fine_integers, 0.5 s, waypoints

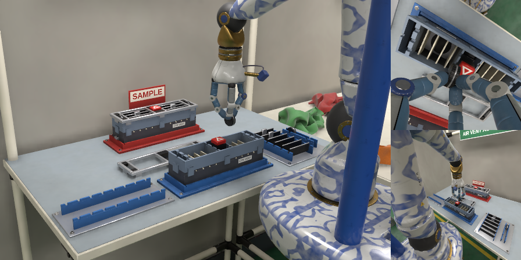R 375 88 176, 1 -1 -100, 2 100 -1, 9, tips 0 -20 147, 7 4 146, -8 4 145. Base. Camera -449 839 563, 73 -57 -37, -61 -79 2
37544,8786,17569,243,31355,-137,851,0,-1962,14659,743,405,14565,-763,415,14546,0,0,0

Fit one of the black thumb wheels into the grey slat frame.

38315,23718,16778,226,31373,22,46,0,-1359,14425,608,19,14437,-554,-72,14302,-1,-6,-1
